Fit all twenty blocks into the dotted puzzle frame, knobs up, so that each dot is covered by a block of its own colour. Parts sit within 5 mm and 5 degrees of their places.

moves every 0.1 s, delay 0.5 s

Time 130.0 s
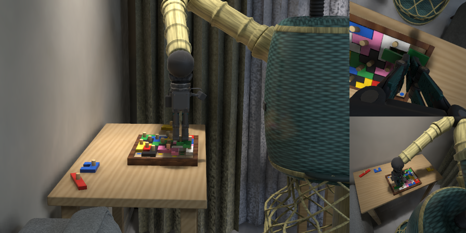C513 R507604638500600501503501400006e507487743

hold
R500501500
hold
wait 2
R500503500500498500500
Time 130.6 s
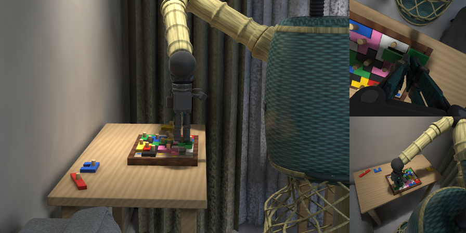C513 R507604637500600500506500400006e506487742

R501508499500497500500
R501511499500498500500
R500511499
R500510500
R500508500
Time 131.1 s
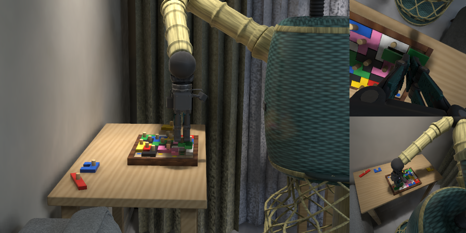C513 R507604638500600500507500400006e506487742

R500506500
R500505500
R500505500500499500500
R500505500e497506500
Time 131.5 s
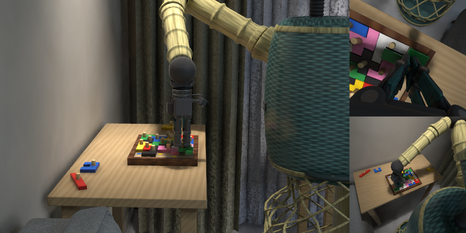C513 R508609637500600500509500400006e504489741

hold
R500502500
hold
hold
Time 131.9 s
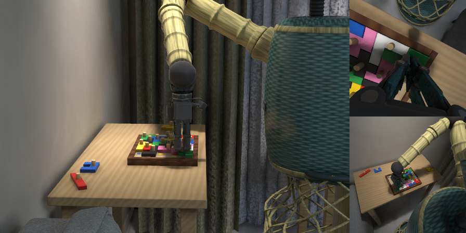C513 R508612637500600500510500400006e503490740

hold
R501500500500500500510
R500500500500500500507
hold
hold
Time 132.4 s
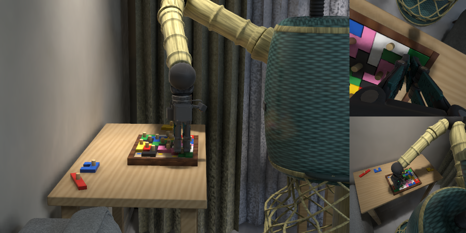C513 R508613637500600500510500401006e502492740

R498497499
R494491498500499500500
R483487494500497500500
R466486489500495500500e497505500
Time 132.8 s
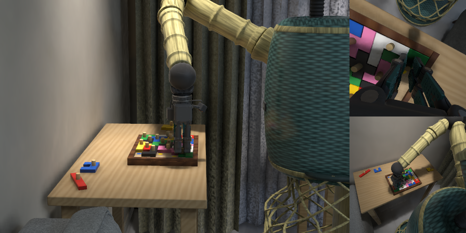C513 R508613637500600500510500401016e502492740

R451489485500492500515e492511496
R441496484500491500500e488516490
R436499482500490500500e485520484
R435500481500490501500e484521482
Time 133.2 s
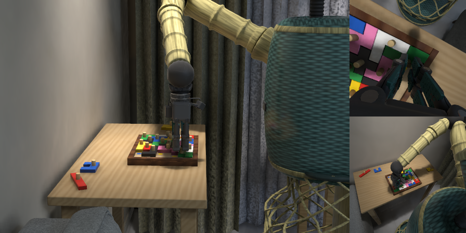C513 R505611637500600500512500401013e503491740

R434501481500490501500e484521479
R434502481500490501500e484522476
R438503482500490501500e485522475
R446506484500491501500e487521476
